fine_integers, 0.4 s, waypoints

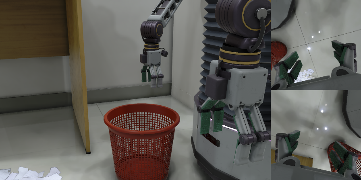R 339 -375 261, 0 2 -100, -1 100 2, 100. L 464 332 340, 0 -5 -100, -2 100 -5, 100. Camera 760 713 578, -29 -91 -29, -95 31 -1
33903,-37469,26060,-89,31400,252,10004,46366,33168,34031,-250,31362,-740,10005

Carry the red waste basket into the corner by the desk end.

38855,-32952,27874,-335,31395,811,8420,46128,23437,33748,-1024,31100,-2776,8425
